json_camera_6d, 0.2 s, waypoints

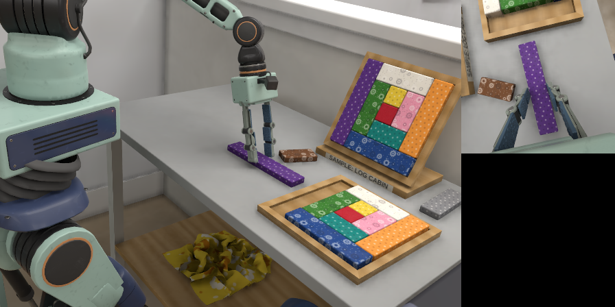R 73 -7 1126, 11 97 23, -75 23 -62, 43. Base. Camera 521, 8 -89 -44
{"arm": {"position": [0.073, -0.007, 1.126], "rotation": [0.651, 0.104, -0.752, -0.751, 0.234, -0.617], "gripper": 0.043}, "base": [0.000, 0.000, 0.000]}

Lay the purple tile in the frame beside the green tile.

{"arm": {"position": [0.074, -0.015, 1.122], "rotation": [0.651, 0.105, -0.752, -0.751, 0.234, -0.617], "gripper": 0.036}, "base": [0.000, 0.000, 0.000]}
